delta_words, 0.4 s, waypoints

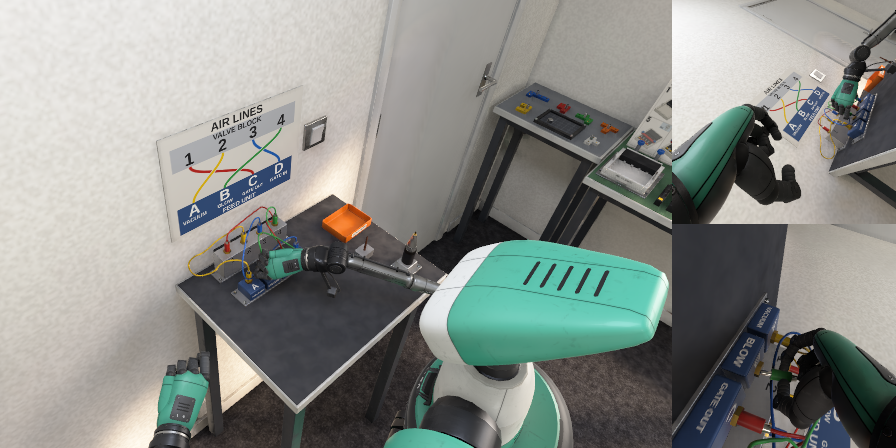R -83 1006 922, -60 42 68, -75 0 -66, 1, tips 16 34 106, 22 56 108, 7 45 61, -11 44 55, -22 42 50. L -174 894 515, -21 57 79, -28 74 -61, 22, tips 17 -21 107, 17 -73 107, 6 -44 74, -10 -41 66, -21 -39 60. Base. Camera 1076, 8 68 73, 99 -11 0

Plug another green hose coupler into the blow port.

R right 1 down 6 away 1 tipaway 0 close 1t505519488i500480485m500500501r500500500l500500501 L away 1 tipaway 0 open 1t500500500i500500500m499500500r500500500l500500500 B500500500
